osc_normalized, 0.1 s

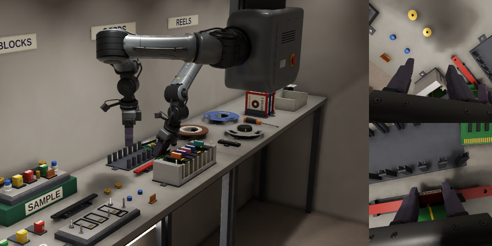R 463 -39 895, 44 0 -90, -1 -100 0, 43. L 414 241 1032, 0 1 -100, 62 -79 0, 60. Base. Camera -682 1680 1626, 49 -82 -28, -86 -52 1

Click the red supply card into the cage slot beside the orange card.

[0.000, 0.000, 0.000, 0.000, 0.000, 0.000, 0.30, 0.000, -0.022, 0.006, -0.014, 0.024, 0.056, 0.51, 0.000, 0.000, 0.000]
